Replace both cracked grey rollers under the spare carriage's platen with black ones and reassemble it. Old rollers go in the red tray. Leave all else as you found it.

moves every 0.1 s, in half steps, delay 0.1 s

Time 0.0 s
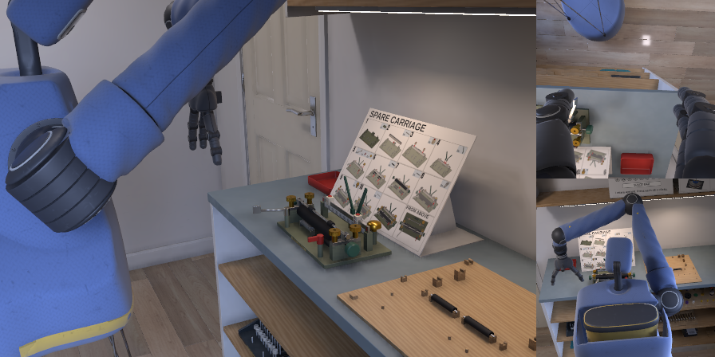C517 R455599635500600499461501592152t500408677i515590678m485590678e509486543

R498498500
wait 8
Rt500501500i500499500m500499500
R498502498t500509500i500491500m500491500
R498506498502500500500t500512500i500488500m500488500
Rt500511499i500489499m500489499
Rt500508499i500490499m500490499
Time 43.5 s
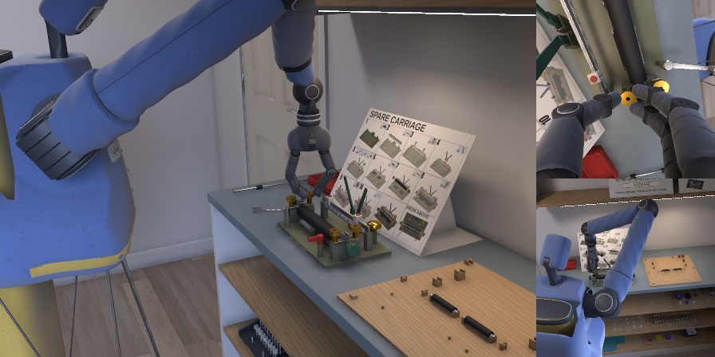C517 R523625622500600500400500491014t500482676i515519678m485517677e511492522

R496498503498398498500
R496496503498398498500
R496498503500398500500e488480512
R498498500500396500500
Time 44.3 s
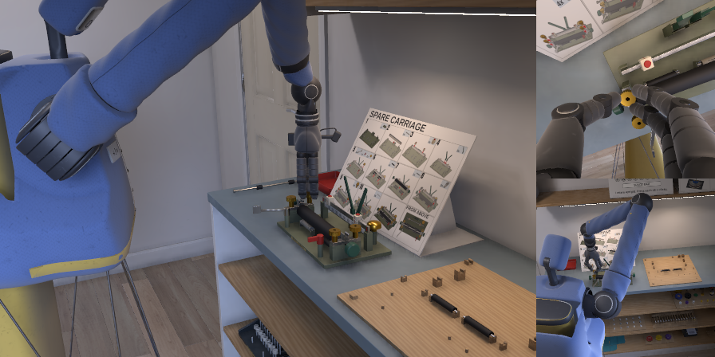C517 R522625622500600500510500400013t500482676i515519678m485517677e504481530

R498496500500396500500
R498498500500396498500e482476515
R498498500500398498500
R498496500500398500500t500507498i500495498e482476515
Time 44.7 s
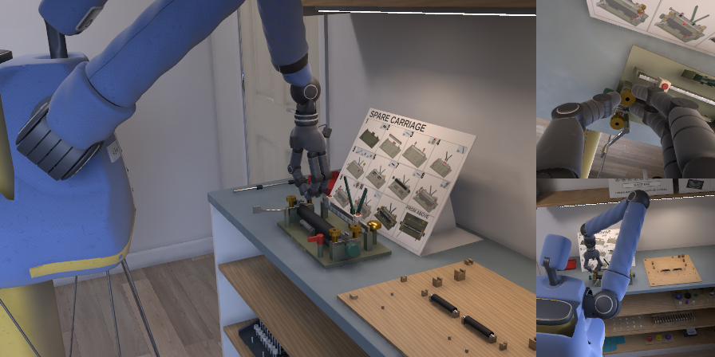C517 R521625622500600499575499434014t500481676i515518678m485517677e500475533

R498498500500398500500t500503499i500497499m500498499
R498498500500396500500t500499500i500501500m500501500e482476517
R498498500500410500500t500499500i500502500m500502500
R496498503502446500500t500498500i500503500m500503500
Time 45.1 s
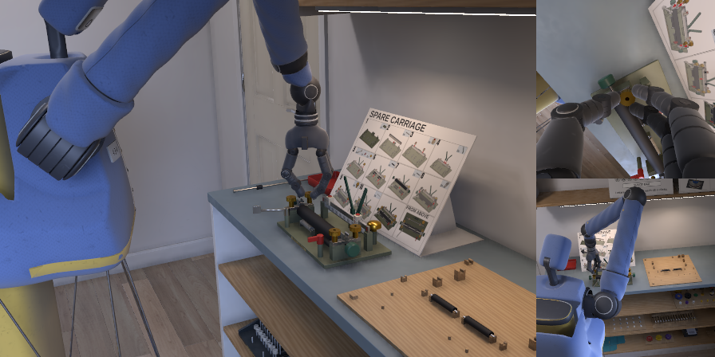C517 R521625622500600500600500491016t500480676i515519678m485517677e497471536

R498498502t500497500i500503500m500503500
R498498500500498500500i500502500m500502500
Rm500502500
R496496503500512500500t500499500e513516490
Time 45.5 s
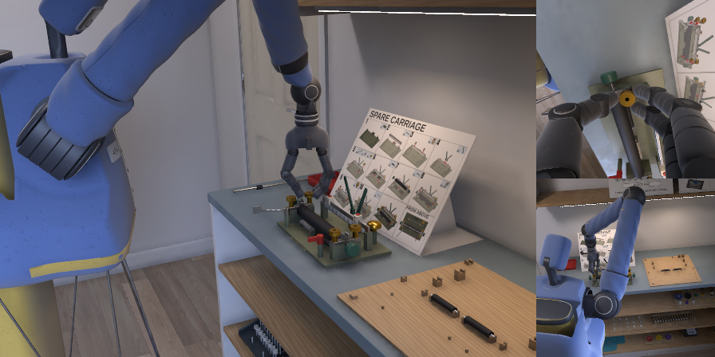C517 R522626621500600500600500507022t500477677i515522678m485521677e495470537

R499494504500550500500t500499500i500501500m500502501e532540467
R500494502500584500500t500499500
R500496502500600500500
R499494504498604500500
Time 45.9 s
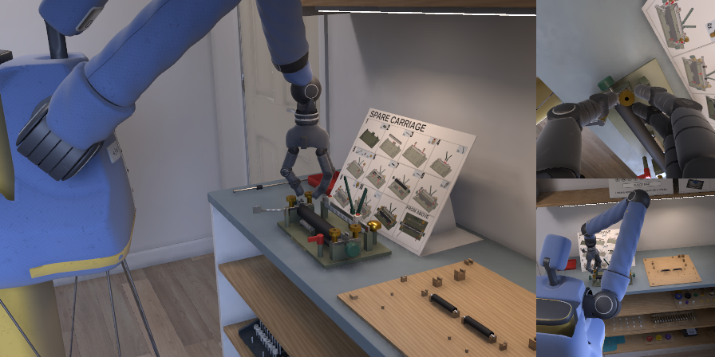C517 R522625622500600500591500458024t500476677i515523678m485522678e501477531

R497494505498604500500e520526487
R499496504500602500500
R500498502500602500500e520528485
R500500502500602500500
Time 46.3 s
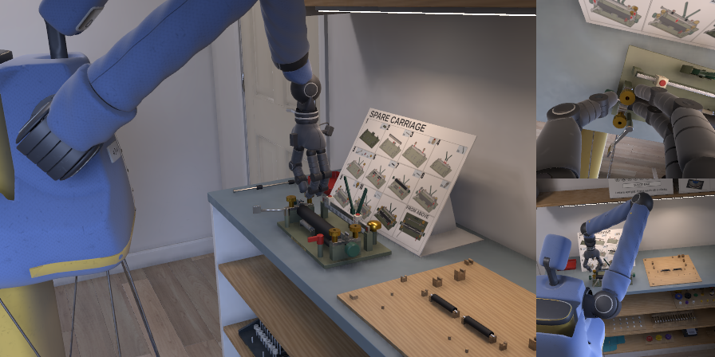C517 R522624622500600500546500411024t500476677i515523678m485523678e504481528

R500498502500602500500e519526489
R500498502500602500500
R500496500500604500500
R500500500500604500500e516528488
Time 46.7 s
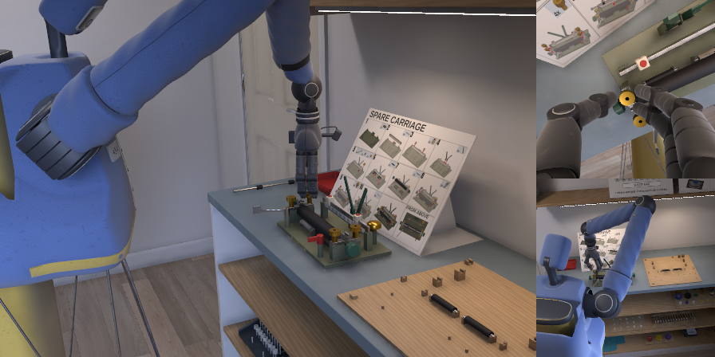C517 R522624622500600500466500406024t500476677i515523678m485523678e508488524

R500500500500604500500
R500498500500604500500
R500498500500602502500e514528488
R500498498500602502500
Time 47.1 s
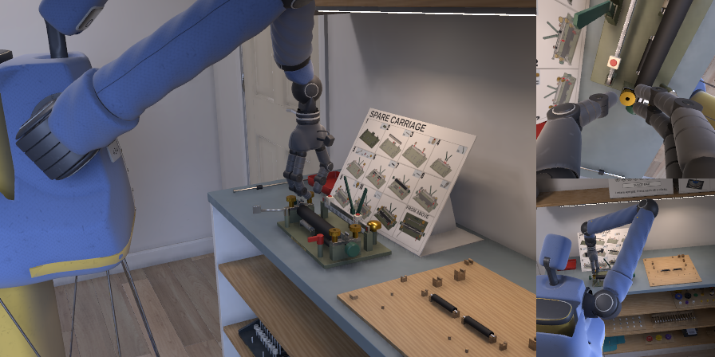C517 R523624622500600500411500455024t500476677i515523678m485523678e511493522

R498498500500602500500
R496498499498604500500e513524494
R498498500498602500500
R498498500500598500500e511522490
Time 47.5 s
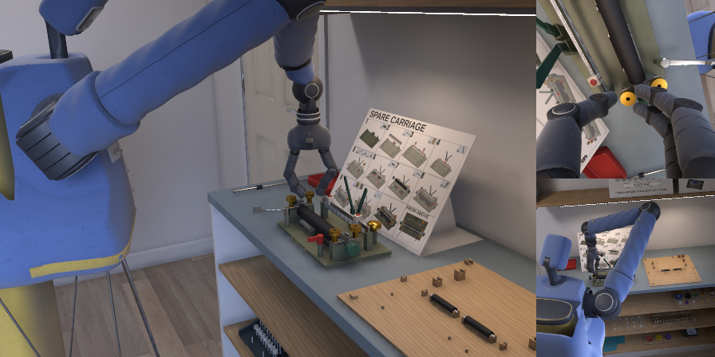C517 R523624621500600500404501527024t500476677i515523678m485523678e513497520

R496498501500592500500e507516491
R496496499500592500500e501504496
R496498499500594502500
R496498501500598500500e509518491
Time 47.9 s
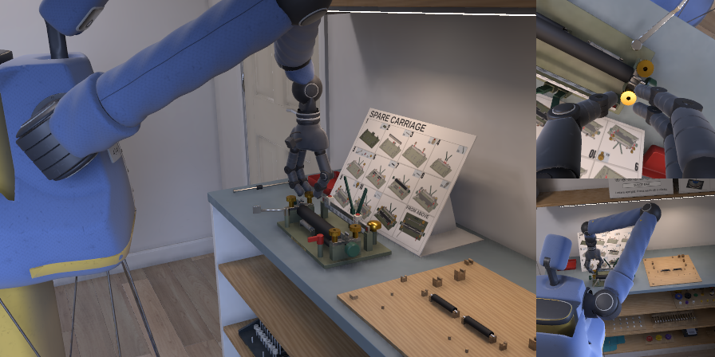C517 R523624621500600500442500581024t500476677i515523678m485523678e514499519

R496500501500598500500
R494498503500598500500e509520493
R494498501500600502500
R494500503500600500500e511522492
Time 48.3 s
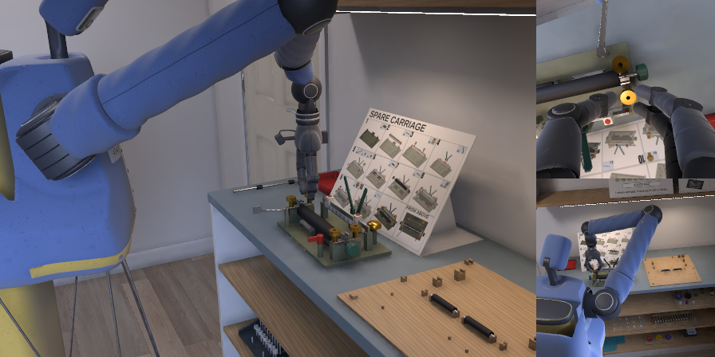C517 R522625621500600500501500600024t500476677i515523678m485523678e516502518

R496502503500598500500t500502500i500498500m500497500
R496502503500598500500t500505500i500495500m500495500e511524494
R496502503500598500500m500495500
R496500503500584500500t500504500i500495500m500496500e508518497
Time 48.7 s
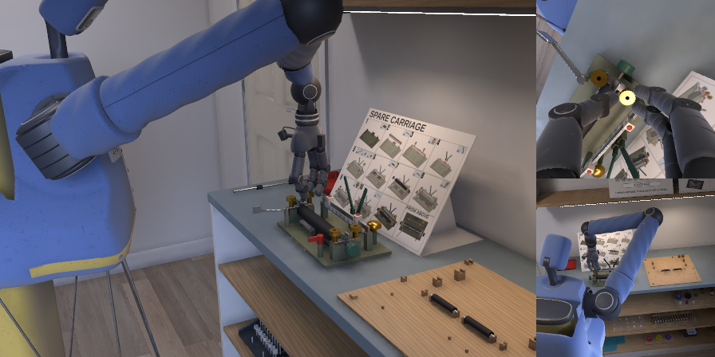C517 R522625621501600500572500569017t500479677i515520678m485519678e518508517

R496500503500548500500t500502499i500499499m500499499
Rt500504498i500498499m500498499
Rt500508497i500496498m500496498
Rt500507497
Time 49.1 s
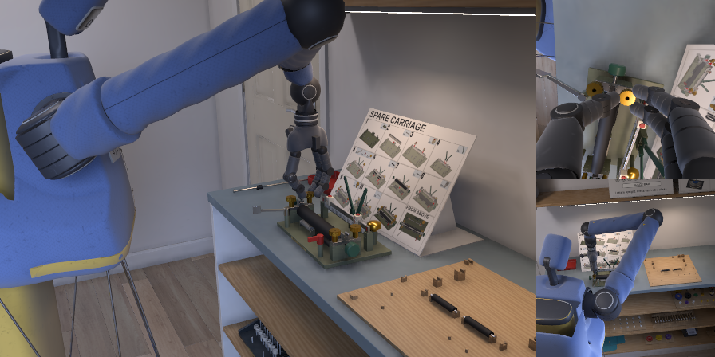C517 R522625621500600500585500552016t500480676i515519678m485517678e519509517

R498498500500484500500t500507498i500495499m500496499
R500498500500448500500
R500498500500416500500e494488499
R500498500500404500500i500494498
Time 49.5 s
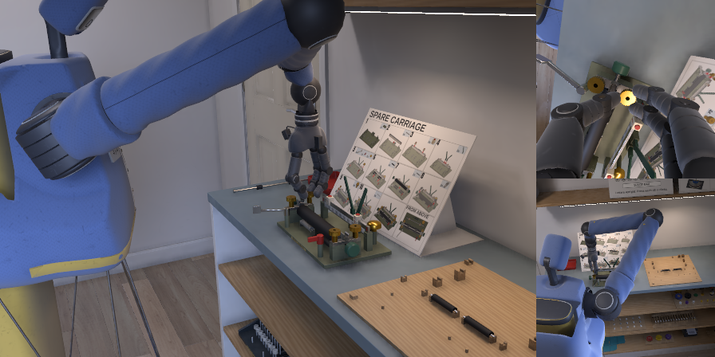C517 R522625621500600500564500577014t500481676i515519678m485516677e518507517

R500498500500402498500e492482503
R500498502500402498500
R500498502500402498500e493482505
R500498502498400500500
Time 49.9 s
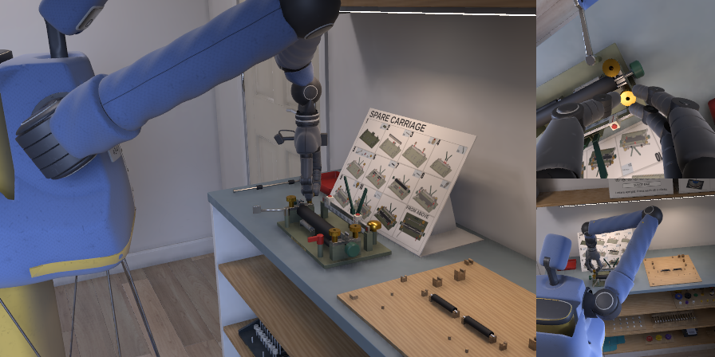C517 R522626621500600500499500600014t500481676i515519678m485516677e516503518

R500498502498400500500e491482507
R500498502500402500500
R498496502500402498500e491480505
R498498502500402498500
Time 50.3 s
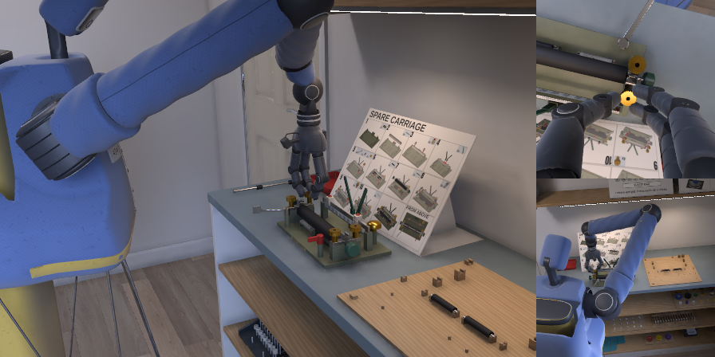C517 R523625621500600500434500575014t500482676i515519678m485517678e514499519

R498498502500400498500e489478510
R498498502500398500500
R498498502500398500500e489480510
R498498502500396498500
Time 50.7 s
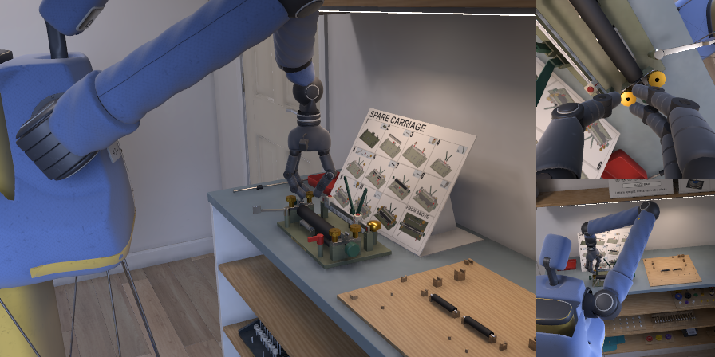C517 R523625622500600500401500512014t500482676i515519678m485517678e512494521

R496498503500396498500
R496498503500396498500m500494498e488478514
R496498501498396498500
R496496501500396498500
